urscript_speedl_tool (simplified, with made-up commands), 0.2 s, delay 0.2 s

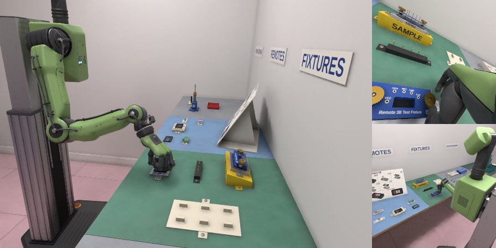R -76 449 810, -1 100 0, 83 0 -57, 18, tips 16 23 107, 17 69 107, 7 43 74, -10 40 66. Base. Camera 475, 1 31 95, 100 -4 0

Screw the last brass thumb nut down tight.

speedl(in_tool([0.003, -0.022, 0.002, 0.00, -0.01, -0.05]), a=5)
rq_move(210)
set_thumb([0.006, 0.005, -0.003])
set_index([0.000, 0.000, 0.000])
set_middle([0.000, 0.000, 0.000])
set_ring([0.000, 0.000, 0.000])
set_base([-0.001, 0.000, 0.00])
